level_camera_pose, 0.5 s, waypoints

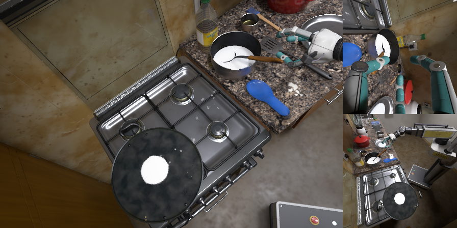R 265 569 512, -65 41 64, 31 -63 71, 53, tips 0 -35 146, 30 17 147, -30 17 147. Camera 809, -15 88 45, 99 17 0
R566642378435541564531437571053t500500500i500500500m500500500

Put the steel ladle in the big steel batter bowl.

done
